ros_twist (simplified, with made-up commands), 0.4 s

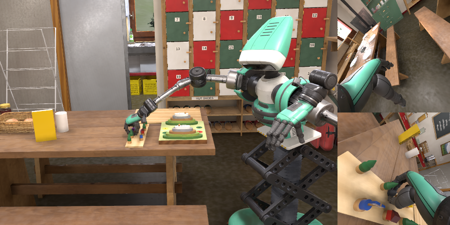R 704 -422 27, -6 -35 -94, 92 -38 9, 18, tips 15 29 125, 24 62 125, 6 63 126, -10 40 66, -22 39 59. L 374 544 285, -1 0 -100, -100 0 1, 96, tips 15 12 123, 21 -106 124, 4 -106 125, -13 -107 122, -28 -104 102. Base. Camera 987 1407 693, -25 -92 -29, -96 27 -3

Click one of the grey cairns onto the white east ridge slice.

right_twist: {linear: {x: 0.000, y: 0.000, z: 0.000}, angular: {x: 0.00, y: 0.00, z: 0.00}}
right_gripper: {position: 0.002}
right_thumb: {thumb_x: 0.000, thumb_y: 0.015, thumb_z: -0.003}
right_index: {index_x: -0.002, index_y: -0.003, index_z: -0.002}
right_middle: {middle_x: 0.000, middle_y: -0.006, middle_z: -0.001}
right_ring: {ring_x: 0.000, ring_y: 0.000, ring_z: 0.000}
right_little: {little_x: 0.001, little_y: 0.000, little_z: -0.002}
left_twist: {linear: {x: 0.000, y: 0.000, z: 0.000}, angular: {x: 0.00, y: 0.00, z: 0.00}}
left_gripper: {position: 0.096}
left_thumb: {thumb_x: 0.000, thumb_y: 0.000, thumb_z: 0.000}
left_index: {index_x: 0.000, index_y: 0.000, index_z: 0.000}
left_middle: {middle_x: 0.000, middle_y: 0.000, middle_z: 0.000}
left_ring: {ring_x: 0.000, ring_y: 0.000, ring_z: 0.000}
left_little: {little_x: 0.000, little_y: 0.000, little_z: 0.000}
cmd_vel: {linear: {x: 0.000, y: 0.000}, angular: {z: 0.000}}
